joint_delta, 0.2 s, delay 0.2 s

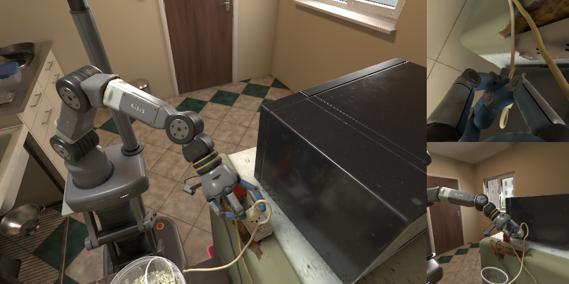R joints -45 30 75 -31 34 -30, 487 372 78, 68 27 -68, -17 96 21, 28, tips 0 6 113, -18 0 76, 0 47 125, 11 0 96. Torso joints 279. Camera 722 244 537, -71 23 -67, 35 94 -5

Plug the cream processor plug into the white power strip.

R475510536436475586485t500511488i501500504m500482498r507500486
